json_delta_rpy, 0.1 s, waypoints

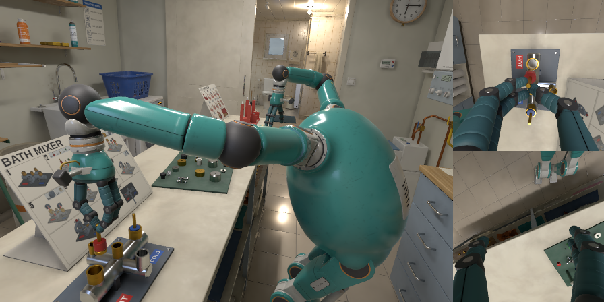R 345 -239 201, 0 -1 -100, 4 100 -1, 126, tips 0 -75 146, 12 74 147, -12 74 147. L 295 729 173, -15 5 -99, 94 30 -13, 0, tips 0 8 145, 12 -9 146, -12 -5 145. Base. Camera -169 1000 501, 51 -80 -33, -84 -55 5

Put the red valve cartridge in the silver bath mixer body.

{"right": {"position": {"x": 0.3, "y": 0.1, "z": -0.1}}, "left": {"position": {"x": 0.5, "y": -0.5, "z": 0.3}, "rotation": {"roll": 0.2, "pitch": 0.1, "yaw": -1.0}, "thumb": {"thumb_x": 0.0, "thumb_y": -3.5, "thumb_z": -1.4}, "index": {"index_x": 0.0, "index_y": 6.6, "index_z": -2.7}, "middle": {"middle_x": 0.0, "middle_y": -0.5, "middle_z": -0.7}}, "base": {"forward": 0.1, "left": 0.2, "turn_left": 0.0}}
